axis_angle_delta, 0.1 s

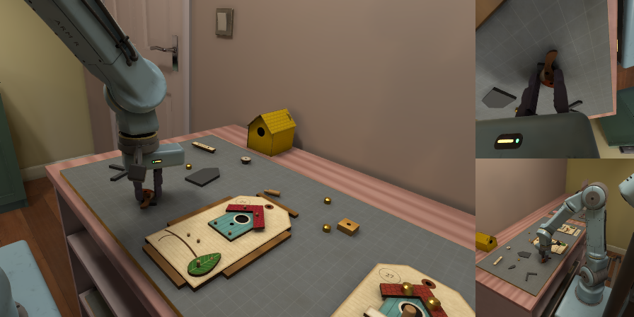R 354 4 36, -1 -1 -100, -96 28 1, 23. Base. Camera 132 -457 332, 65 64 -40, 72 -69 7

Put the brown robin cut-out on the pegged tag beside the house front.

position: 0.0 -0.4 1.7; rotation: 0.00 0.00 -1.00 4.0; gripper: 0.0
base: 0.0 0.0 0.0
